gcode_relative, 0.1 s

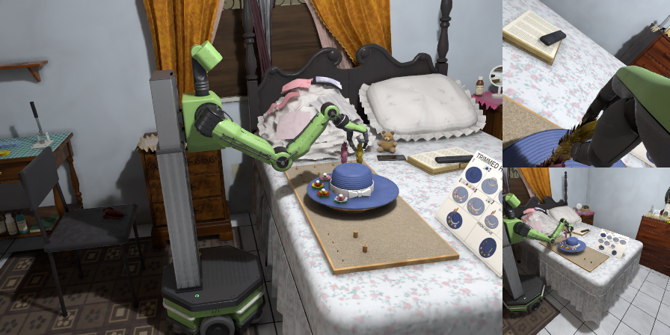R 702 -171 222, 16 -1 -99, 99 -4 16, 15, tips 15 26 124, 15 68 125, 6 44 71, -10 40 66. Base. Camera 60 -1944 872, 9 93 -36, 99 -12 -7

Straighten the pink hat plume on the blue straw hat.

G91 G1 X0.0 Y0.0 Z0.0 A0.0 B0.0 C0.0 S23.0
M100 (middle) -0.5 0.1 1.0
